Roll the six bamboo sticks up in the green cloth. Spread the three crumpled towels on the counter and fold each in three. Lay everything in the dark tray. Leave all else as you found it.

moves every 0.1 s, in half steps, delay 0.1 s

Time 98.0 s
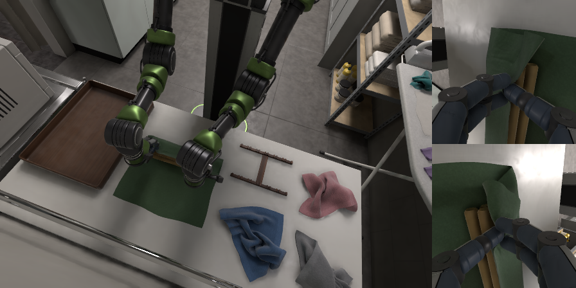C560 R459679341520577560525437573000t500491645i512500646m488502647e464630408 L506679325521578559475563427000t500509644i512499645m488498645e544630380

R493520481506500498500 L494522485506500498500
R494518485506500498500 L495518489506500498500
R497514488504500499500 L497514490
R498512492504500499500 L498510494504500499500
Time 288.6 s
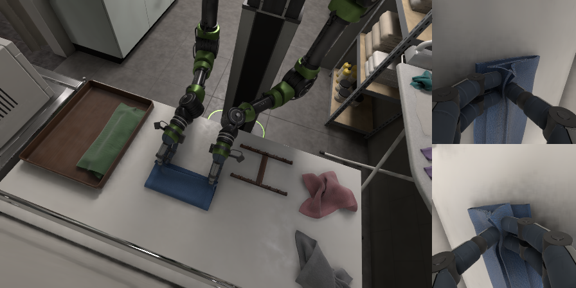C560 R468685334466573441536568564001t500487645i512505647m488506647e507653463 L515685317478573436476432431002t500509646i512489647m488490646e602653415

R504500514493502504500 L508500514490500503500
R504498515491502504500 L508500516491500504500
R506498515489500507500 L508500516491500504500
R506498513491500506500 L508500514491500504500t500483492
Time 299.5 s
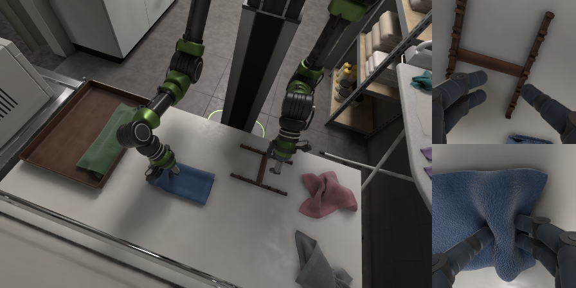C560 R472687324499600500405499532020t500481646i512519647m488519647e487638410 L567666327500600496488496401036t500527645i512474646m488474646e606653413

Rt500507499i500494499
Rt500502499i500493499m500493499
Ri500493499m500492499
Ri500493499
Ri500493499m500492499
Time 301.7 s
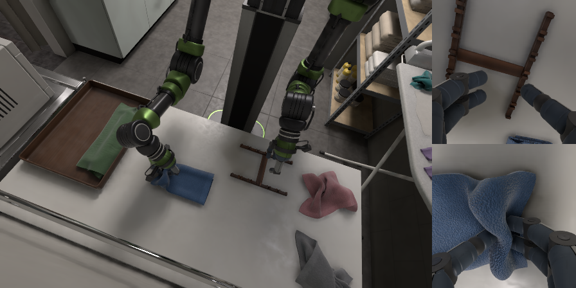C560 R472686324499600500405499532008t500485645i512510647m488510646e487638410 L567666327500600496488496401036t500527645i512474646m488474646e606653413

R508468498
R507456496499504498500
R507444496499506498500
R507432496499512498500
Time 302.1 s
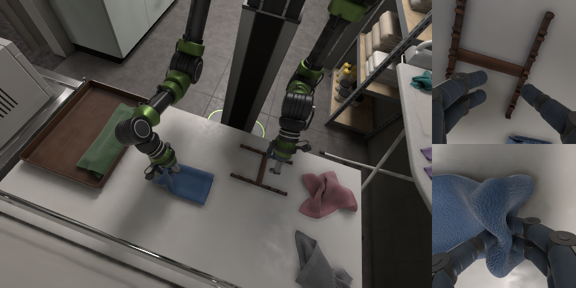C560 R473679323500600500406500535008t500485645i512510647m488510646e487638409 L567666327500600496488496401036t500527645i512474646m488474646e606653413

R507422496500516500500
R505414495500522500500
R505410495500528500500
R502410493500532500500
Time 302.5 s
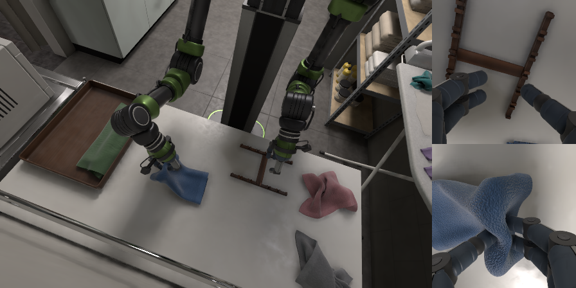C560 R474664322500600500412500548008t500485645i512510647m488510646e487637407 L567666327500600496488496401036t500527645i512474646m488474646e606653413

R501414496500534500500
R495418497500534500500
R489422499500534500500
R476426502500534500500m500487495
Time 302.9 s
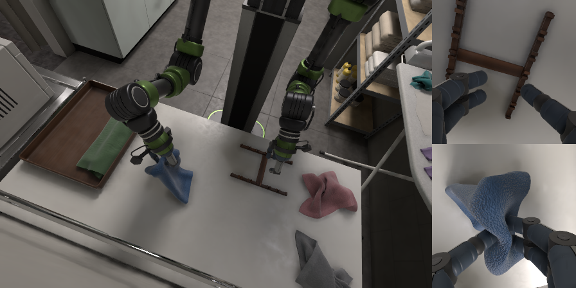C560 R473650321500600500424500565008t500485645i512510646m488510646e486635404 L567666327500600496488496401036t500527645i512474646m488474646e606653413

R465430507500534500500
R451434511500534500500
R444440515500534500500
R438450516500534500500
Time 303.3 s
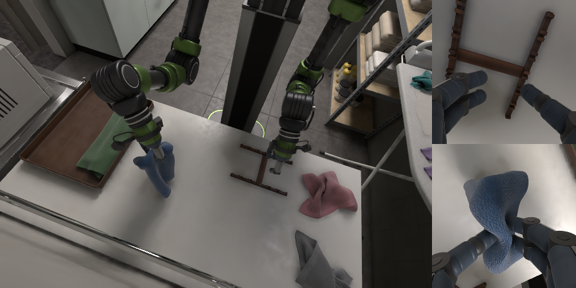C560 R464639322500600500439500579007t500485645i512509646m488509646e483632402 L567666327500600496488496401036t500527645i512474646m488474646e606653413

R434458517500534500500
R433472520500534500500
R433482520501534502500
R429490521499532502500
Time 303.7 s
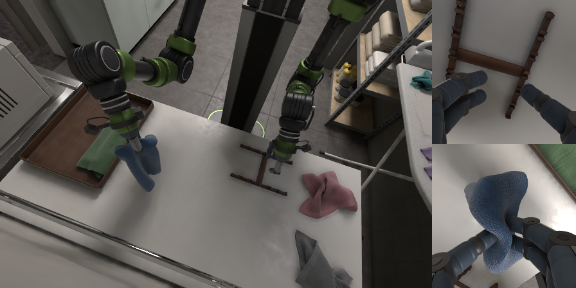C560 R452634325500600500456500590007t500485645i512509646m488509646e477630402 L567666327500600496488496401036t500527645i512474646m488474646e606653413

R425492522499532502500
R421492523498534501500
R418494526500534500500
R416494526500534500500
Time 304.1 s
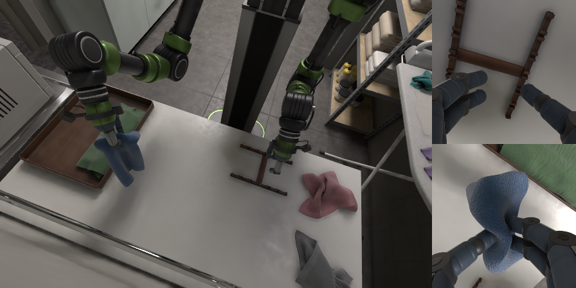C560 R438633329500600500475500597007t500485645i512509646m488509646e472629404 L567666327500600496488496401036t500527645i512474646m488474646e606653413

R414496527501532502500
R412496527501532502500
R411496530501532502500
R413496529500530500500
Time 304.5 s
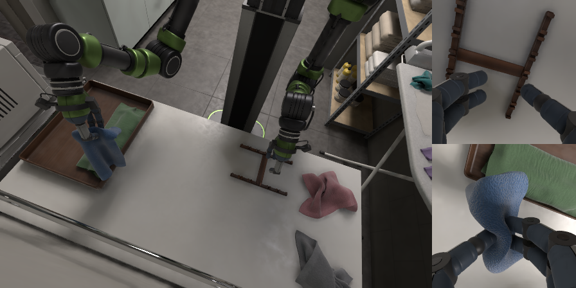C560 R424633333500600500492500600007t500485645i512509646m488509646e466627406 L567666327500600496488496401036t500527645i512474646m488474646e606653413

R413496529500528500500
R412498527498526501500
R412498527499524502500
R413500529501522502500
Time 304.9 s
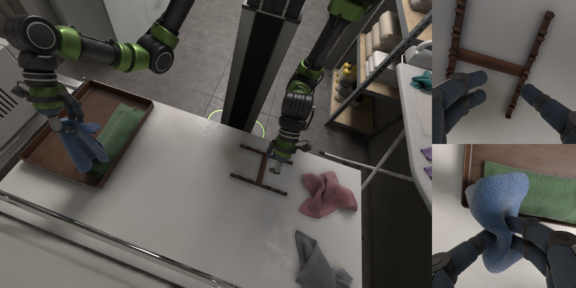C560 R406633339500600500510500599007t500485645i512509646m488509646e459624408 L567666327500600496488496401036t500527645i512474646m488474646e606653413

R413502529501522502500
R413504529500520500500
R415508529498520501500
R416508528499518502500
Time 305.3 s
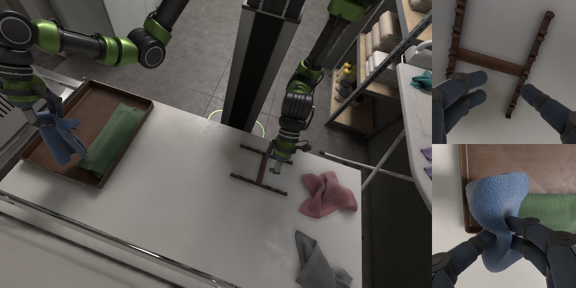C560 R390634343501600500522500598007t500485645i512509646m488509646e452620410 L567666327500600496488496401036t500527645i512474646m488474646e606653413

R422512527501516502500
R430510525501514502500
R440510522500512500500
R453506517
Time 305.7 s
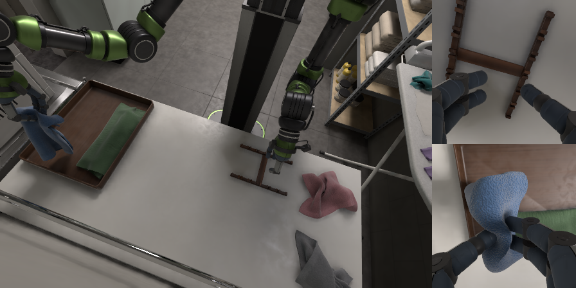C560 R377636347501600500530499595007t500485645i512509646m488509646e446616411 L567666327500600496488496401036t500527645i512474646m488474646e606653413

R462506514499506502500
R474502511499504502500
R482500509
hold
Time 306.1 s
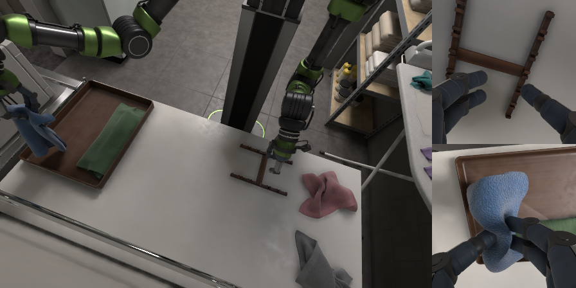C560 R372637349500600500532500595007t500485645i512509646m488509646e443614412 L567666327500600496488496401036t500527645i512474646m488474646e606653413

R499498502
R502498501500502500500
hold
hold
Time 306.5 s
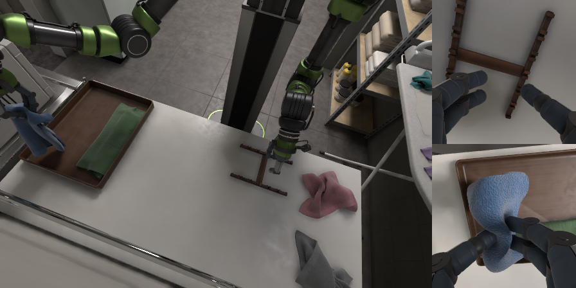C560 R372638349500600500532500595007t500485645i512509646m488509646e443613412 L567666327500600496488496401036t500527645i512474646m488474646e606653413

hold
hold
hold
hold
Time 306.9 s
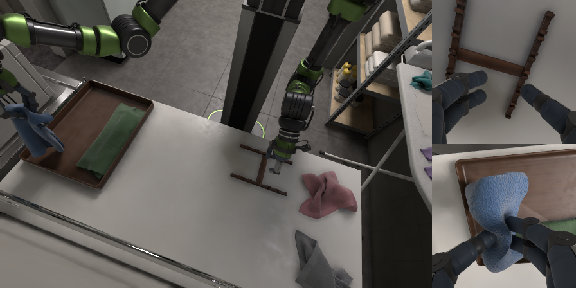C560 R372638349500600500532500595007t500485645i512509646m488509646e443613412 L567666327500600496488496401036t500527645i512474646m488474646e606653413

hold
hold
hold
hold
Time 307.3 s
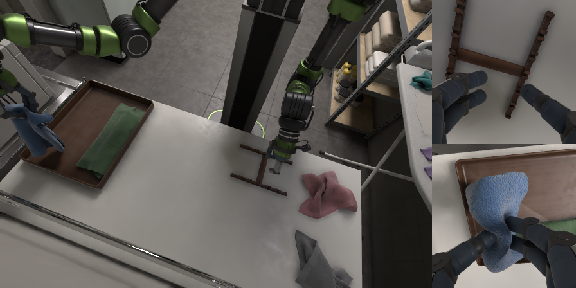C560 R372638349500600500532500595007t500485645i512509646m488509646e443613412 L567666327500600496488496401036t500527645i512474646m488474646e606653413

hold
hold
hold
hold
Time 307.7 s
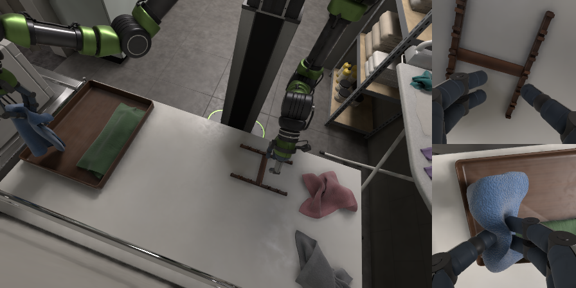C560 R372638349500600500532500595007t500485645i512509646m488509646e443613412 L567666327500600496488496401036t500527645i512474646m488474646e606653413

hold
hold
hold
hold
hold
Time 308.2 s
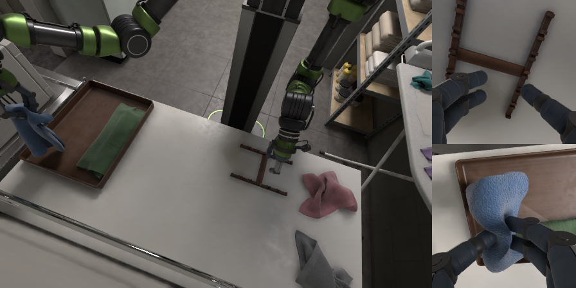C560 R372638349500600500532500595007t500485645i512509646m488509646e443613412 L567666327500600496488496401036t500527645i512474646m488474646e606653413

hold
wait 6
R502500499498500501500
R501504498496500501500
R499512496493500504500
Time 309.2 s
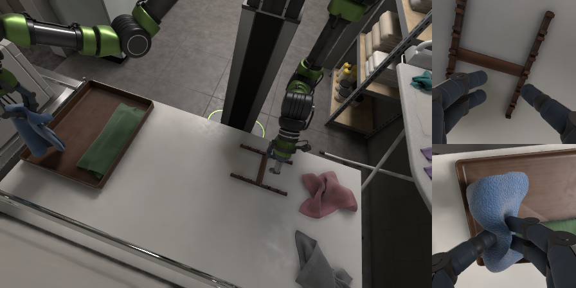C560 R372638349500600499532500595007t500485645i512509646m488509646e443614413 L567666327500600496488496401036t500527645i512474646m488474646e606653413

R499518496489502505500
R499528496483500507500
R499532498479500508500
R503540505477500508500
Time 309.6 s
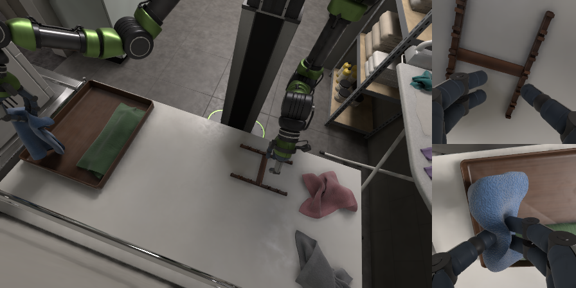C560 R371643348497600491532510594007t500485645i512509646m488509646e446618416 L567666327500600496488496401036t500527645i512474646m488474646e606653413

R506540515475500509500
R511540526475500509500
R513538534477500508500
R516538537481500507500
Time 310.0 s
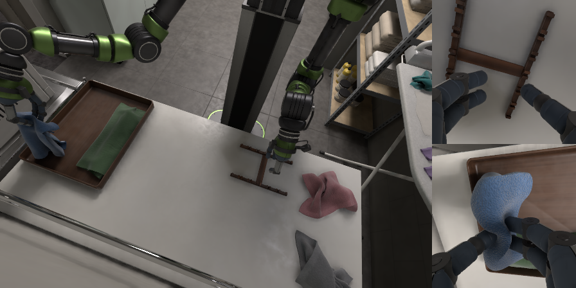C560 R371649350492597478531523592007t500485645i512508646m488508646e452628423 L567666327500600496488496401036t500527645i512474646m488474646e606653413

R516540537485500504500
R515540535488500503500
R515538535490500503500
R514538538490500503500
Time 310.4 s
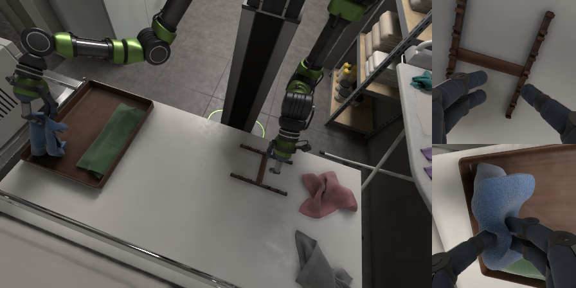C560 R374657357489594469530533589006t500484645i512508646m488508646e458635430 L567666327500600496488496401036t500527645i512474646m488474646e606653413

R516538537492500502500
R515538540494500502500
R516536537494500502500
R515536540
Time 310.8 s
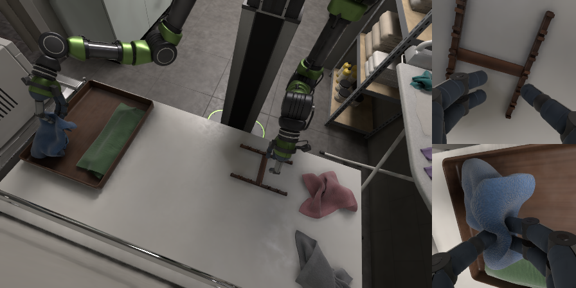C560 R376664363488593465530537588006t500484645i512508646m488508646e463640436 L567666327500600496488496401036t500527645i512474646m488474646e606653413

R517534539500500500500
R515532540504500499500
R517532539508500498500
R515532540512500497500
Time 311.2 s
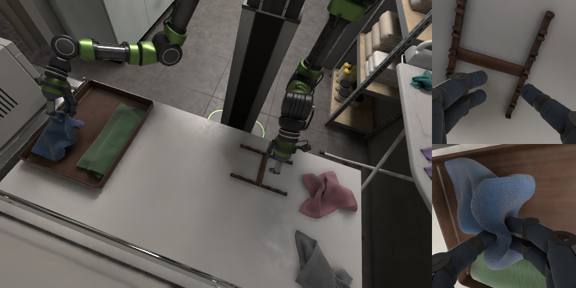C560 R378671370489594466530535589006t500484645i512508646m488508646e467643439 L567666327500600496488496401036t500527645i512474646m488474646e606653413

R517532539515500496500
R515530540519500495500
R517530539521500492500
R514530538523502492500
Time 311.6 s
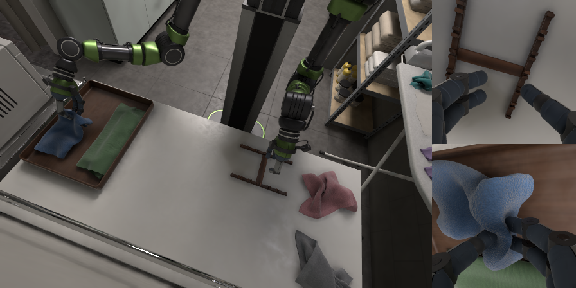C560 R381677377492597476531525592006t500485645i512509646m488508646e469644441 L567666327500600496488496401036t500527645i512474646m488474646e606653413

R514528536525502491500
R513524532525500491500
R511520526523500492500
R509514518521500492500
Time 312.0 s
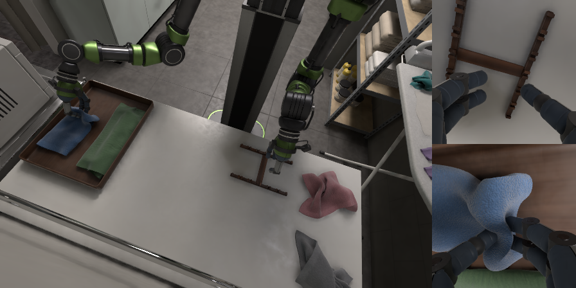C560 R383682383497600491532510594006t500485644i512509646m488509646e468643440 L567666327500600496488496401036t500527645i512474646m488474646e606653413

R506508513517500495500
R504504509512500497500
R504502507508500498500
hold
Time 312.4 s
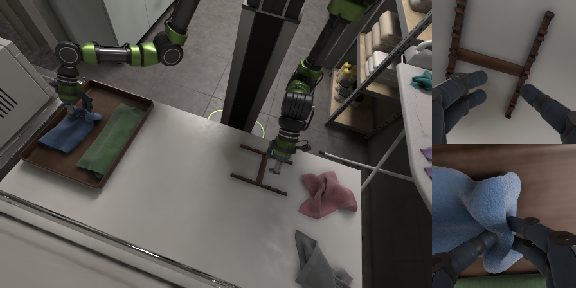C560 R384684385500600499532501595006t500486644i512509646m488509646e467643439 L567666327500600496488496401036t500527645i512474646m488474646e606653413

R502498501
hold
hold
R501500498
R501500496
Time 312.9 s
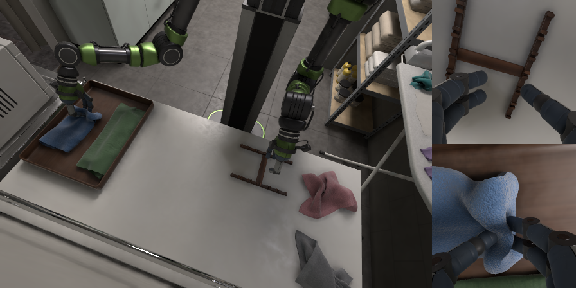C560 R383684385500600500532500595006t500486644i512509646m488509647e467642438 L567666327500600496488496401036t500527645i512474646m488474646e606653413

R500502492
R497504488
R497508488
R497510488
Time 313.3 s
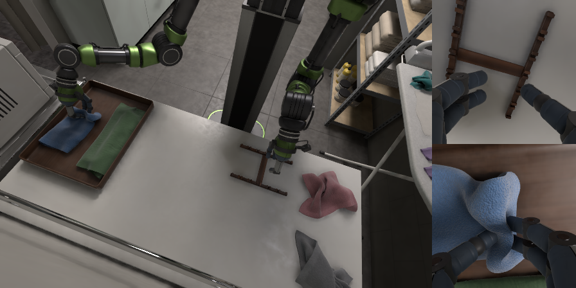C560 R383685383500600500532500595006t500486644i512509646m488509647e466642437 L567666327500600496488496401036t500527645i512474646m488474646e606653413

R500510492
R500508494
R501506498t500515494
hold
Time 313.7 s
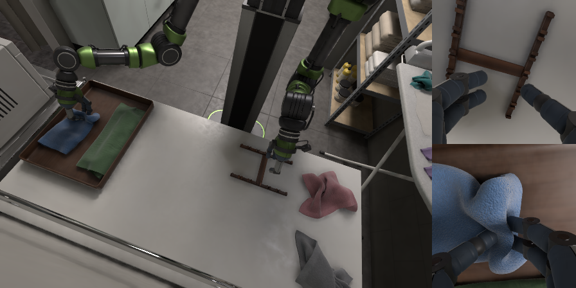C560 R382686382500600500532500595006t500486644i512510646m488509646e465641437 L567666327500600496488496401036t500527645i512474646m488474646e606653413

hold
R503504503t500514494i500487494
R506502507t500505498i500498498m500498498
R507502511t500486502i500517501m500518501
R507502513t500473502i500528501m500528501
R507502513t500470501i500531499m500531499
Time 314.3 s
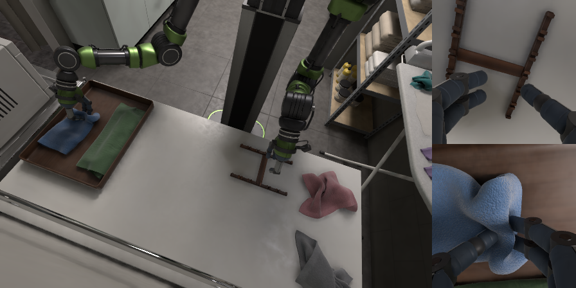C560 R383686383500600500532501595018t500482644i512517647m488516647e466642437 L567666327500600496488496401036t500527645i512474646m488474646e606653413

R507500511t500472500m500522499
R509502510t500479499i500511499m500511499
R509502510t500486499i500503500
R509502510
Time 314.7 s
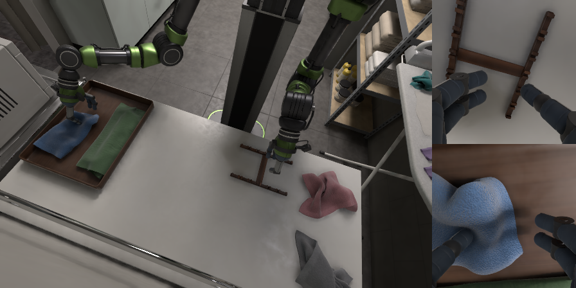C560 R384686385500600499532501595073t500452645i512543646m488542647e467643438 L567666327500600496488496401036t500527645i512474646m488474646e606653413

R507500511t500497499
R507500511t500500499
R507500511t500503501
R509500510t500505501
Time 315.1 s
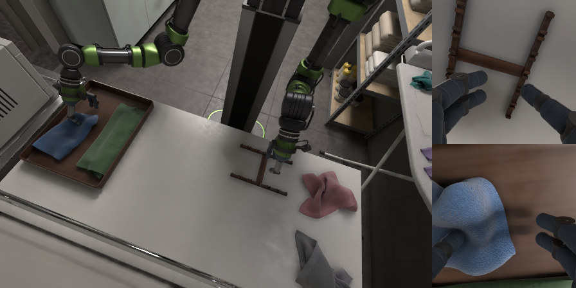C560 R385686386500600499532501595078t500447644i512542647m488542647e468643439 L567666327500600496488496401036t500527645i512474646m488474646e606653413

R509500510t500507502
R507500513t500508501
R507500513t500508501
R507502513t500507501
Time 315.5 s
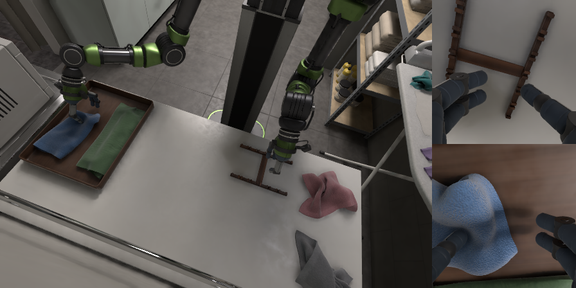C560 R385686387500600499532501595073t500452645i512542647m488542647e469644440 L567666327500600496488496401036t500527645i512474646m488474646e606653413

R507502511t500507501
R507502511
R507500513t500505500
R507502513
